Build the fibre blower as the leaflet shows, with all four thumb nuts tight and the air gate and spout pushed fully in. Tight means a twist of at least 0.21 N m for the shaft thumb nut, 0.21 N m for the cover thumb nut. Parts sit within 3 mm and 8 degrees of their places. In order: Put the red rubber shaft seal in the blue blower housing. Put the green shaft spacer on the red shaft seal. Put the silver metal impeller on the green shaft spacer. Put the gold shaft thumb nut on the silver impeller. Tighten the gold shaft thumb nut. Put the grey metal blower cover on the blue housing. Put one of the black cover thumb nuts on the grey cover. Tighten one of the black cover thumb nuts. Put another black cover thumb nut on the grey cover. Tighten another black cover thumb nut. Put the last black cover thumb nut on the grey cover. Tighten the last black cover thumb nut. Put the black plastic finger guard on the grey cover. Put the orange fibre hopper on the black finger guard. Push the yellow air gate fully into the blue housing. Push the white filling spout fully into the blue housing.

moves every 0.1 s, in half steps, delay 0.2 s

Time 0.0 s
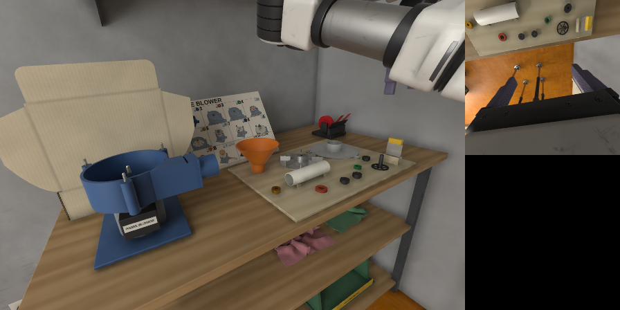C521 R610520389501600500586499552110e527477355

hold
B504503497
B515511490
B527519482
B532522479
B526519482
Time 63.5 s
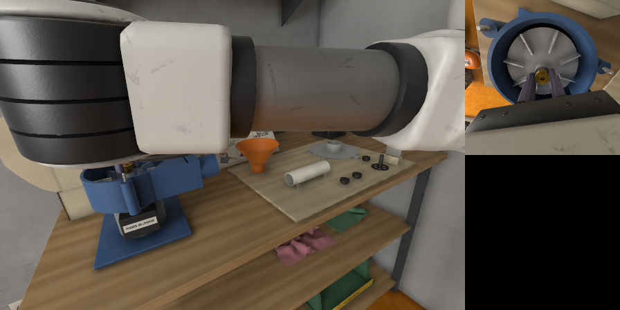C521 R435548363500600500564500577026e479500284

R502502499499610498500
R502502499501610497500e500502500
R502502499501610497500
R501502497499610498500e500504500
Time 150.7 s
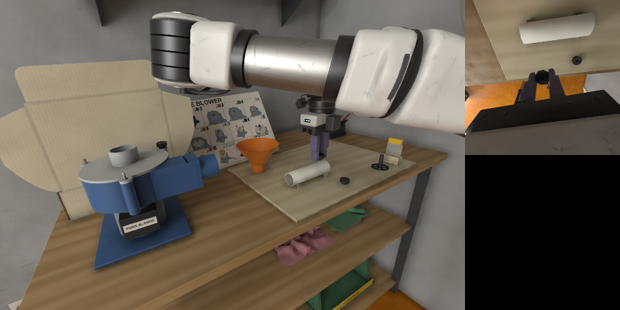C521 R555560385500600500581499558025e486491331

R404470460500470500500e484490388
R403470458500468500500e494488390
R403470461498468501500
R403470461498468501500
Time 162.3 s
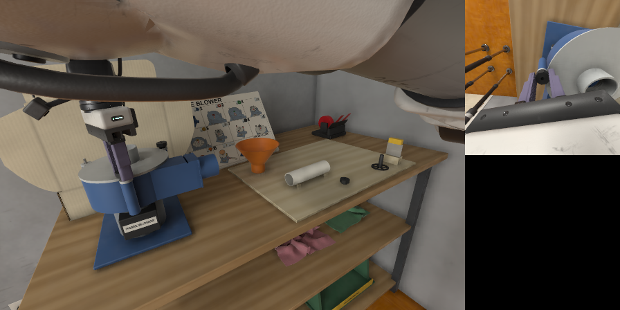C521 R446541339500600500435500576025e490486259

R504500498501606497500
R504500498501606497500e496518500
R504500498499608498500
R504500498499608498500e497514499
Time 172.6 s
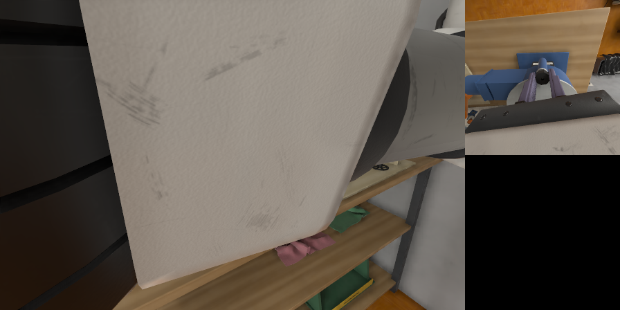C521 R446542339500600501419500441025e487499259

hold
hold
hold
hold
R500502500500492500500
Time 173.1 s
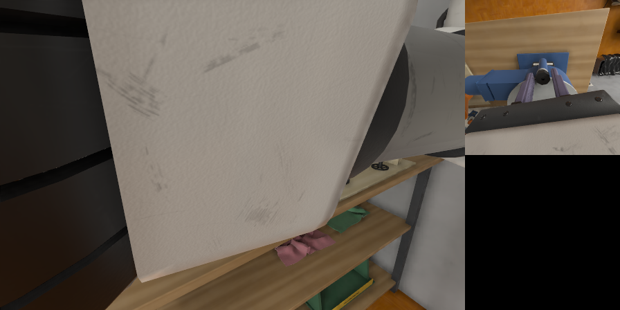C521 R447542339500600500419500441034e487499259

R500500500500456500500
R500500500500418500500e502490499
R500500500500400500500
R500500500500396500500e504484495
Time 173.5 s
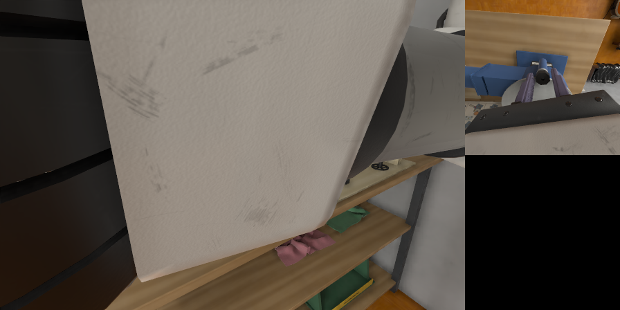C521 R447542339500600500434500425034e487499260

R500500500500394500500
R500500500498394501500e504484498
R500500500498396501500
R500500500498396501500e503484501
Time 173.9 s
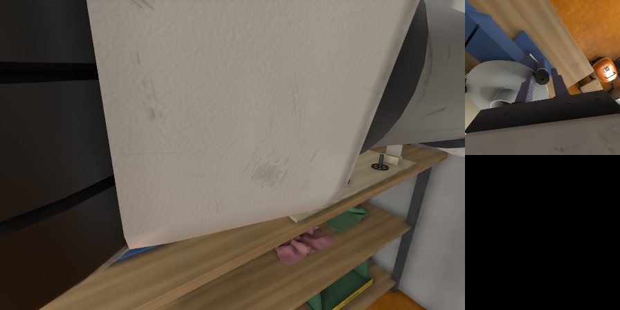C521 R447542339500600500506500400034e487496259

R500500500500394500500
R500500500500394500500e504484498
R500500500498396501500
R500500500498396501500e504480500
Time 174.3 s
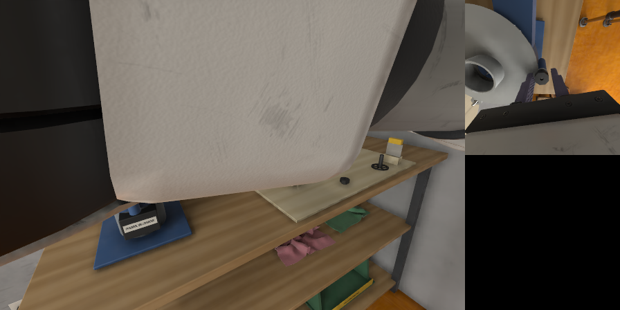C521 R447542339500600500575500434034e488493259

R500500500500396500500
R500498500500396500500e506478499
R500500500498396501500
R500500500498396501500
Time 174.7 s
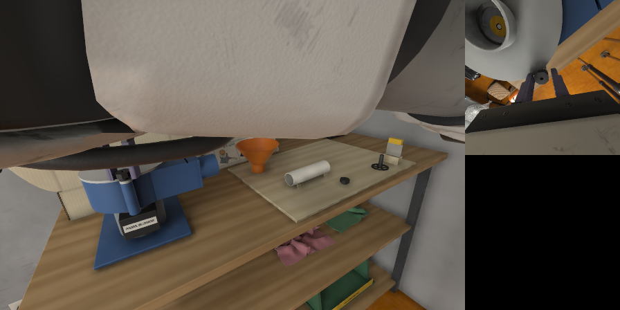C521 R447542339500600500600500506034e489490259

R498500501500396500500e505480502
R500500500500394500500
R500500500500394500500e506476503
R500500500500396500500
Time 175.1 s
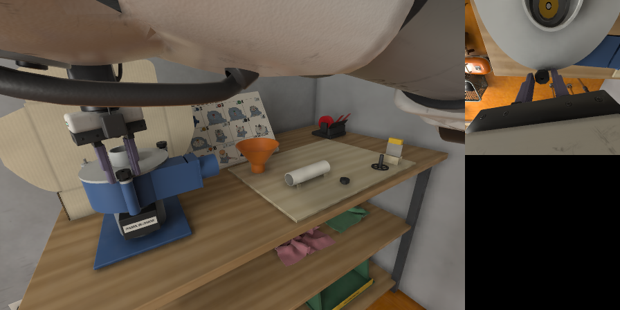C521 R446542339500600500566500575034e490485260

R500500500498396501500e506476503
R500500500498396501500e502496499
R501500502500396500500
R500500500500396500500
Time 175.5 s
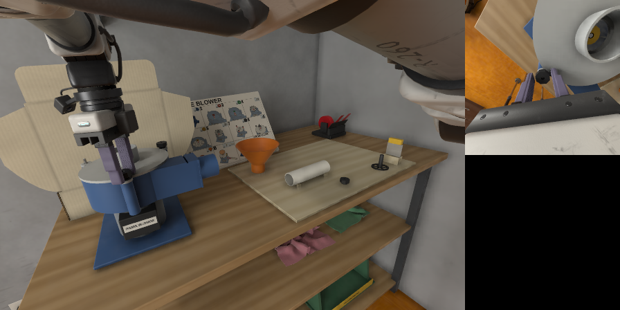C521 R446542339500600499494501600034e491480260

R500498500498394501500e499506498
R500498500500394500500
R500502500500396500500
R499502498498404501500
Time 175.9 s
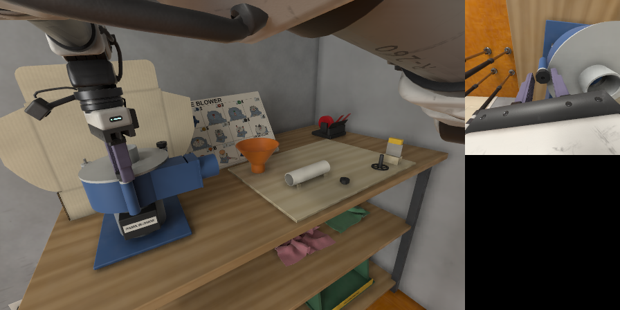C521 R447542339500600500425500566034e491481260

R501500502498440501500
R501498502501478502500
hold
R499500498500500500466
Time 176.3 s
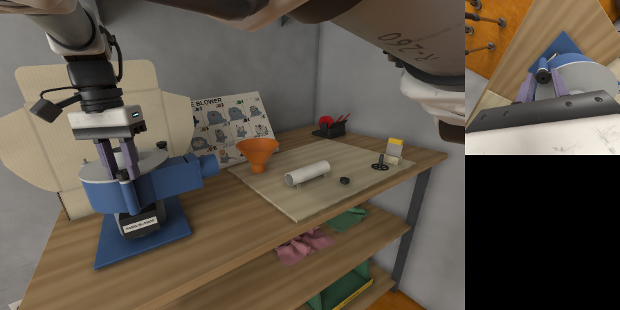C521 R447542339500600500401500516034e491479261

hold
hold
hold
hold
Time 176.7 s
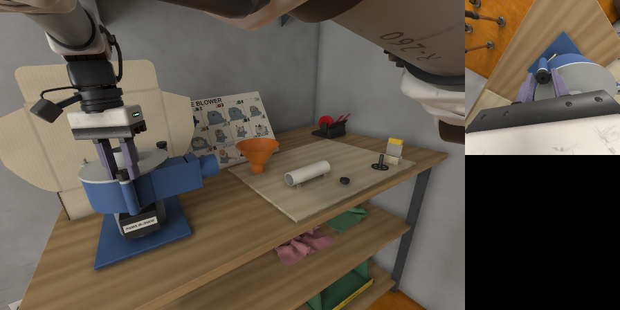C521 R446542339500600500401500515034e491479261

hold
R502500499500508500500
R502500499500544500500e499504498
R502500499501582497500
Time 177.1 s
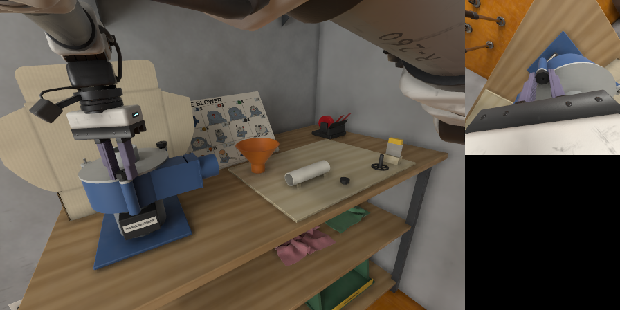C521 R446542339500600500401500516025e491479261

R502500499501602497500e494522497
R502500499501606497500
R502500499499604498500e494524497
R503500501499604498500
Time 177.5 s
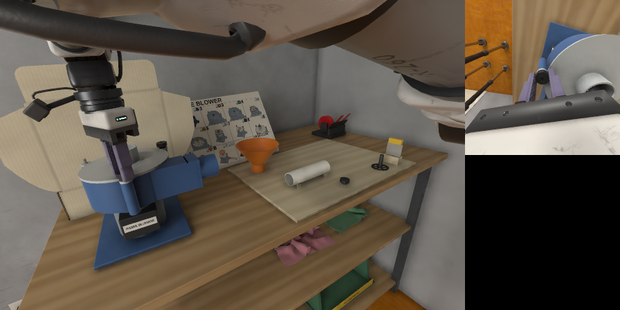C521 R446542339499600500428500570025e491482260

R502500499501604497500e495520498
R502500499501606497500
R502500499499606498500e496518500
R502500499499604498500
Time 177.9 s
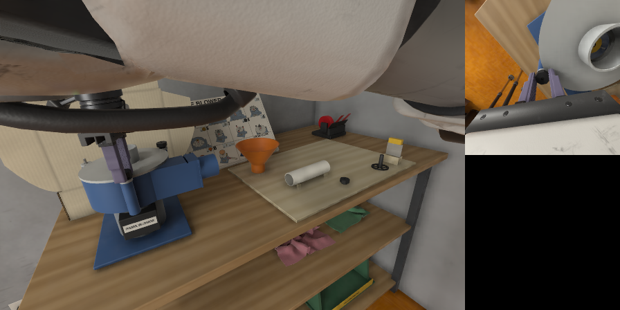C521 R446542339500600500498500600025e489487259

R502500499499604498500e496518500
R502500499499604498500
R502500499499606498500e496514502
R502500499499606498500
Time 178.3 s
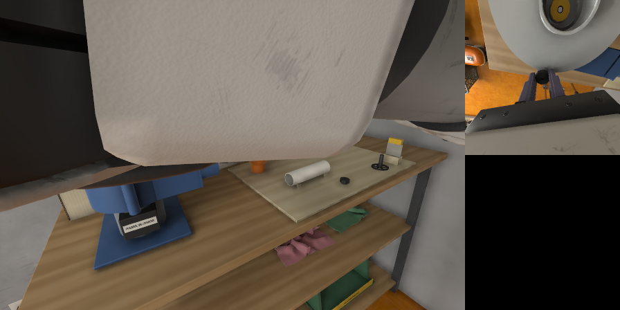C521 R446542339499600500569500572025e488491259

R502500499499604498500e496514502
R502500499499604498500
R502500499499604498500e498508501
R502500499499604498500
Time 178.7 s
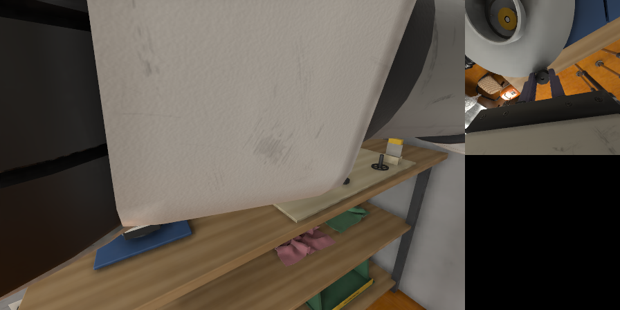C521 R446542339499600500600501492025e487496259

R502500499499606498500e498510501
R502500499499606498500
R502500499499604498500e498510501
R502500499499604498500
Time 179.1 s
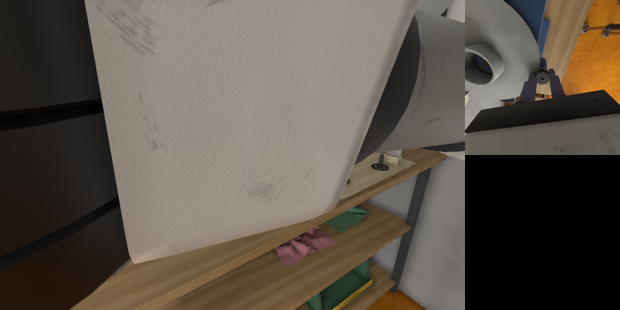C521 R446542339499600500572501430025e487497259

R502500499499604498500e497508504
R502500499499606498500
R502500499499606498500e497508504
R502500499499604498500
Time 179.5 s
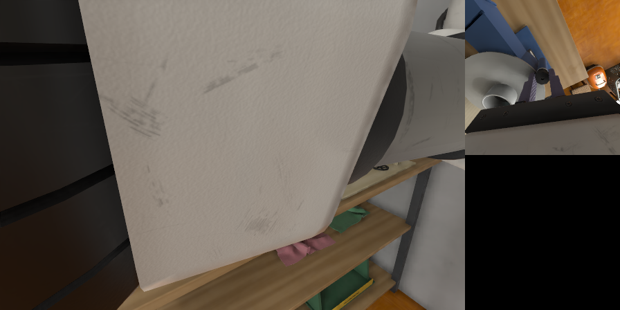C521 R446542339499600500502500400025e487500259

R502500499499604498500e497508504
R502500499499598498500
R502500499499562498500
hold
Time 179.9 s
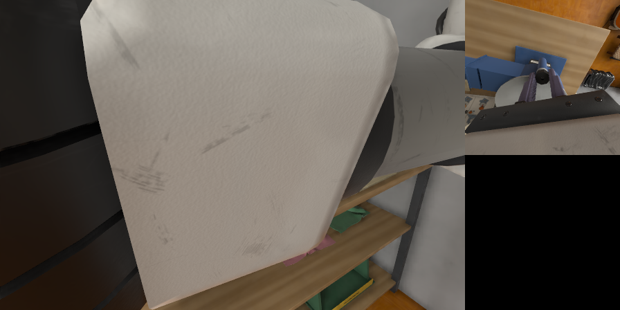C521 R446542339499600501431500427025e487502260

hold
hold
R502500499499500498510
R502500499499500498509
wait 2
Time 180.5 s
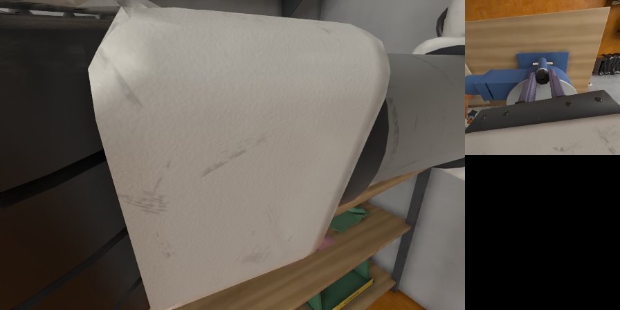C521 R446542339500600501419500441025e486503260

hold
hold
R500498500500476500500e503490496
R500498500498434501500e505462497
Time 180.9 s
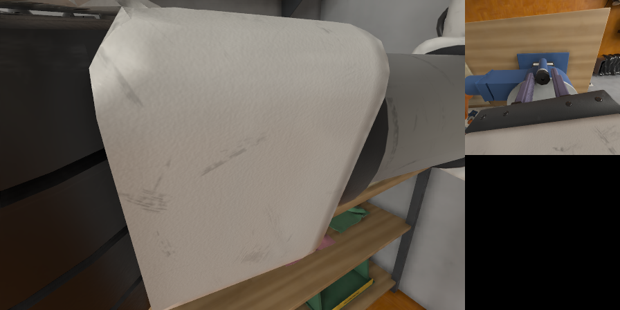C521 R446542339500600500419500441034e486503260

R500500500498406501500e507454496
R500500500500396500500
R500500500500396500500e504482498
R500500500500396500500
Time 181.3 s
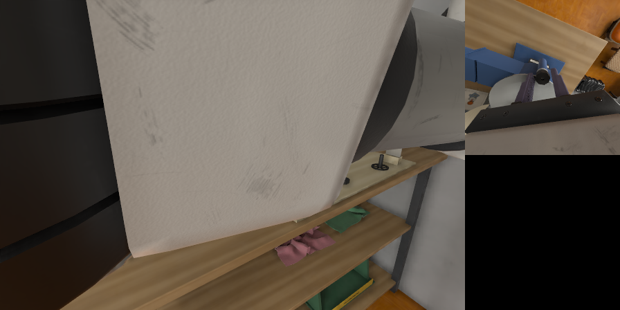C521 R446542339500600500458500409034e487497259

R500500500498394501500e504486498
R500500500498394501500e505482497
R500500500500396500500
R500500500500396500500e503484501
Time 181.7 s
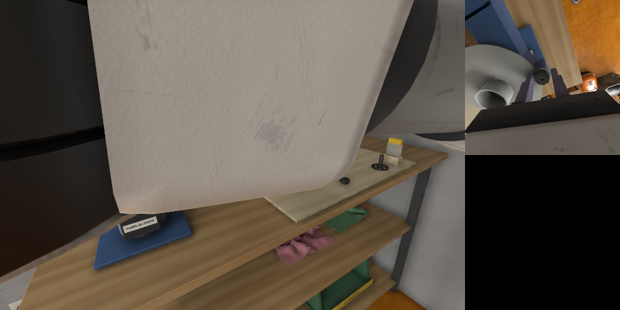C521 R447542339500600500535500406034e488494259

R500500500498396501500
R500500500498396501500e504480500
R500500500500396500500
R500500500500394500500
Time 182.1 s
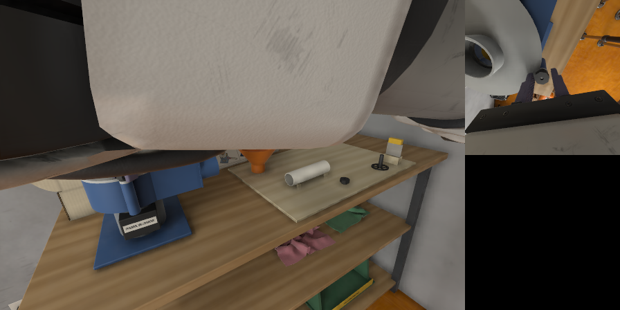C521 R447542339500600500591500458034e488491259

R500500500500394500500
R500500500498396501500
R500500500498396501500e505480502
R500500500500396500500
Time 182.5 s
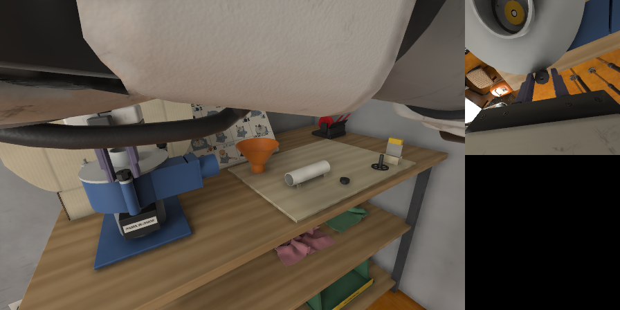C521 R446542339500600500594500535034e489488259

R500500500500396500500e505478502
R500500500500396500500
R500500500498396501500e506476503
R500500500498394501500
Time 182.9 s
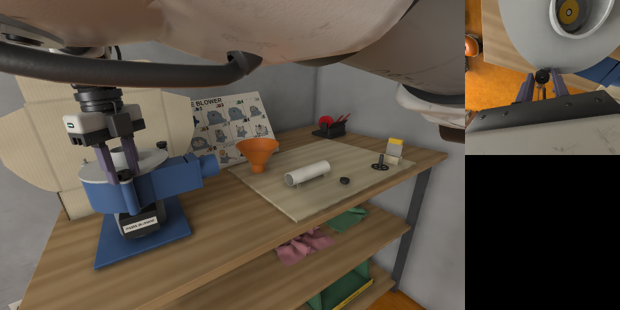C521 R446542339500600500542500591034e490484260

R500498500500394500500
R500500500500396500500e501502497
R500500500500396500500e496514497
R500500500500396500500
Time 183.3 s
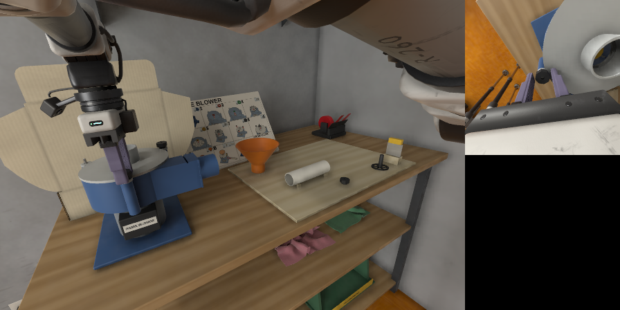C521 R446542339500600500465500594034e491480260

R500500500498396501500e500500500
R500500500498396501500e499506498
R500500500500418500500
R500500500500460500500
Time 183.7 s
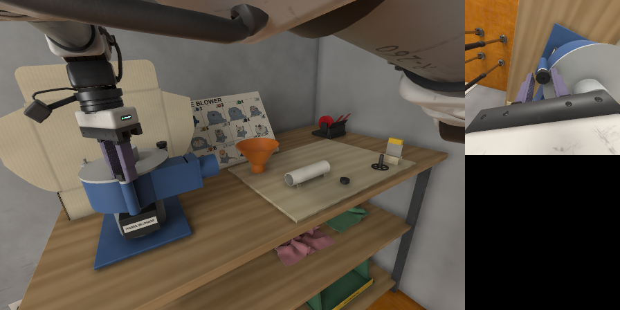C521 R447542339500600500409500542034e491481260

R500500500
hold
R500500500500500500466
R500500500
hold
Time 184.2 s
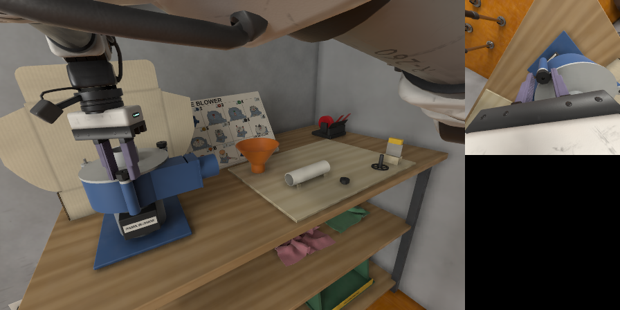C521 R446542339500600500401500515034e491481260

hold
hold
hold
R502500499500524500500
R502500499500564500500
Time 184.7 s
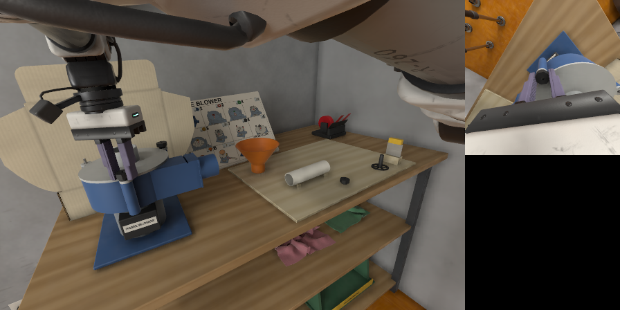C521 R446542339500600500401500515025e491481260

R502500499500594500500e495520496
R502500499500604500500
R502500499501604497500e495520498
R502500499501604497500
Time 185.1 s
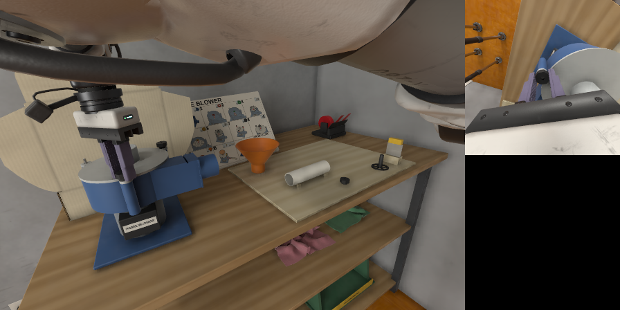C521 R446542339500600500415500553025e490484260

R502500499501604497500e496518497
R502500499499604498500
R502500499499604498500
R502500499499602498500e496518500
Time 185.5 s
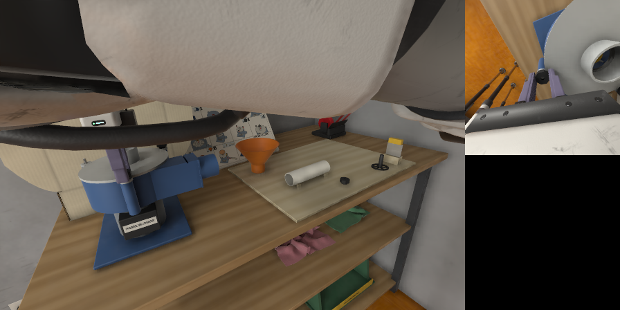C521 R446542339500600500477500597025e489488259

R502500499499602498500
R502500499499604498500e496514502
R502500499499604498500
R502500499499604498500e499512498
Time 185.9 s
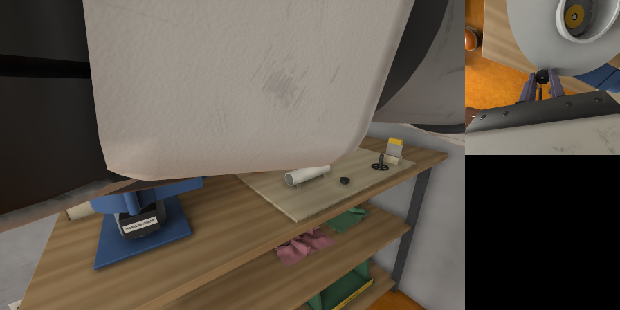C521 R446542339499600500551500586025e488493259

R502500499499604498500
R502500499499602498500e498510501
R502500499499602498500
R502500499499604498500e498510501
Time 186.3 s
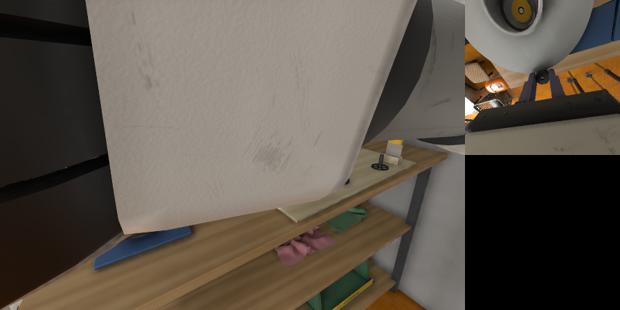C521 R446542339499600500597501526025e487496259

R502500499499604498500
R502500499499604498500e498510501
R502500499499604498500
R502500499499604498500e498510501
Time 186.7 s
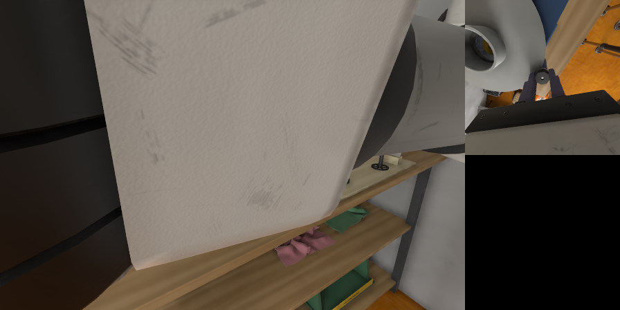C521 R446542339499600500587501451025e487498259

R502500499499604498500
R502500499499604498500e500500500
R502500499499604498500e504478498
R502500499499604498500e504478498
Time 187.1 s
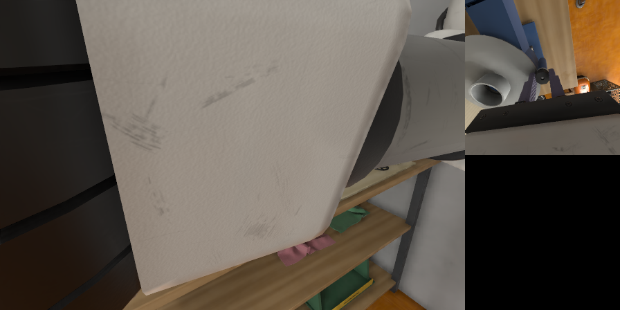C521 R446542339499600500519500402025e487501259

R502500499499582498500
R502500499499542498500
hold
R502500499500506500500
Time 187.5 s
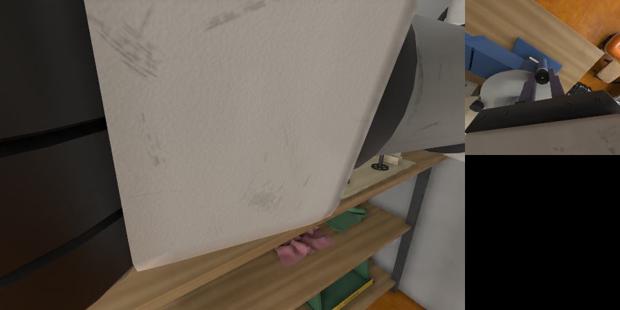C521 R446542339500600500461500408025e487498259

hold
hold
R502500499500504500514
hold
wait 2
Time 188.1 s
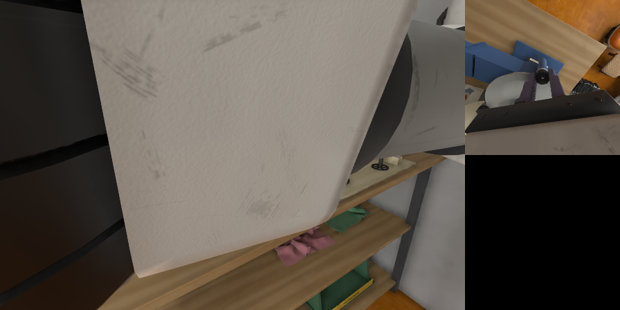C521 R446542339500600500457500410025e487499259

hold
hold
hold
hold
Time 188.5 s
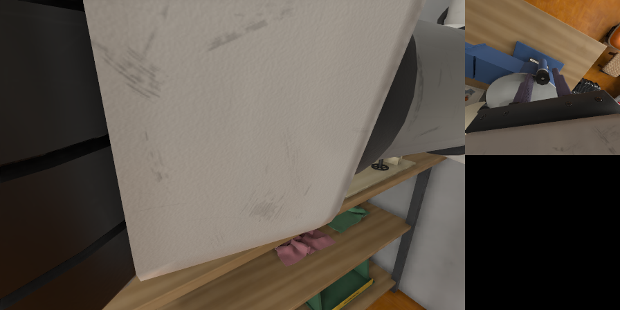C521 R447542339500600500455500411039e487499259

R500488500
R501472502500498500503
R514452506500492500500e505458504
R534442514500484500500e513430502
R563460526500476500500e513442502
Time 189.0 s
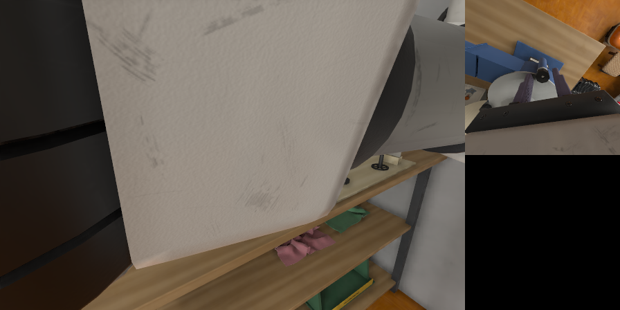C521 R447539339500600500456500410039e487498259

R587488536500472500500e508468503
R595510538499472498500e502486504
R597520539499474498500e497492508
R597528539500474500500e496492514
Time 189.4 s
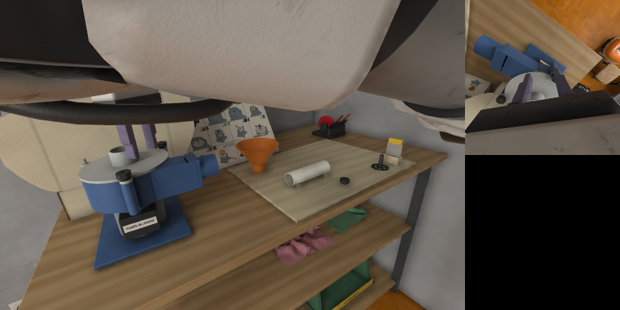C521 R459531344499600500471500404042e489486260

R596530540500474500500e492496520
R595530538500474500500e485510528
R595532538500476500500e483510532
R595532538502476499500e486498541
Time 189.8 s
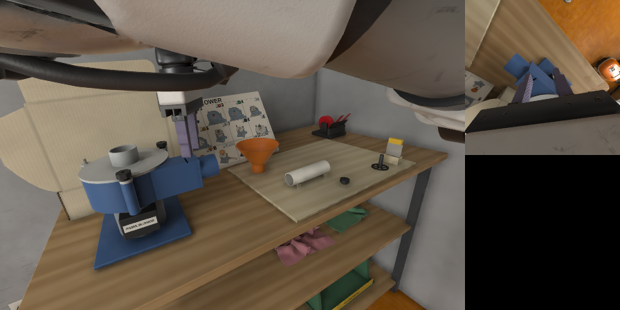C521 R480537353499600500490500400042e488484263

R595530538501474497500e488488549
R595530538499474498500e486488559
R595530538500476500500e486490568
R595532538500476500500e488490576
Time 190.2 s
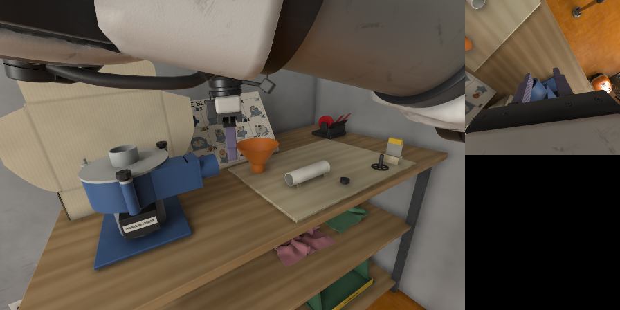C521 R501544361500600500509500400042e485484272

R595532538500474500500e491486582
R593530539502474499500e497486590
R593530539502476499500
R595530538500476500500
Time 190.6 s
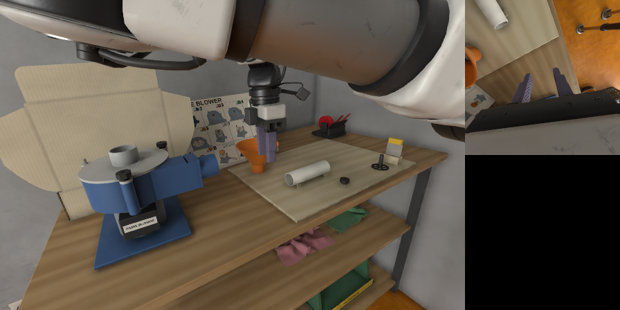C521 R522551369500600499527500404042e483481289

R595530538500474500500e513496611
R593530539502474499500e517512611
R593530539502474499500e522522611
R593532539500476500500e532518612
